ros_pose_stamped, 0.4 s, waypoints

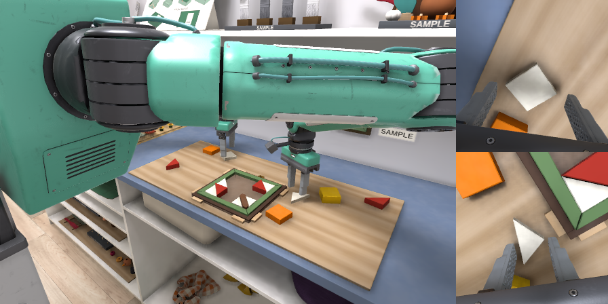R 549 -284 47, 0 0 -100, 41 91 0, 41. L 658 59 45, 0 0 -100, -95 -31 0, 86. Base. Camera -138 -569 484, 72 57 -41, 61 -79 -2
right_pose: {position: {x: 0.5486, y: -0.2843, z: 0.0466}, orientation: {x: 0.210, y: 0.978, z: -0.001, w: 0.002}}
right_gripper: {position: 0.0407}
left_pose: {position: {x: 0.6579, y: 0.0591, z: 0.0451}, orientation: {x: -0.809, y: 0.588, z: 0.000, w: 0.001}}
left_gripper: {position: 0.0857}
base: {forward: 0.0000, left: 0.0000, turn_left: 0.000}

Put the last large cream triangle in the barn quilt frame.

right_pose: {position: {x: 0.5488, y: -0.2850, z: 0.0239}, orientation: {x: 0.210, y: 0.978, z: -0.001, w: 0.002}}
left_pose: {position: {x: 0.6579, y: 0.0591, z: 0.0450}, orientation: {x: -0.809, y: 0.588, z: 0.000, w: 0.001}}
